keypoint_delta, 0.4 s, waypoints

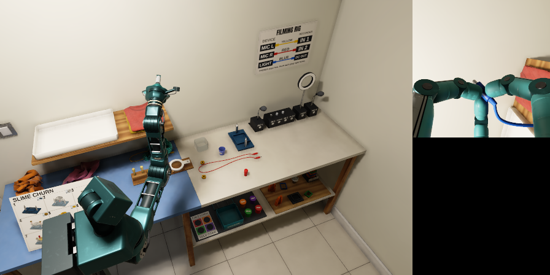R -239 697 1112, -11 18 98, -24 95 -20, 8, tips 0 -8 135, 13 7 136, -13 7 137. Base. Camera 2196, -2 68 74, 100 2 0

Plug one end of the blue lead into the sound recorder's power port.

R500500500498508498502492502t500501500i494498496m505497497 B500500500
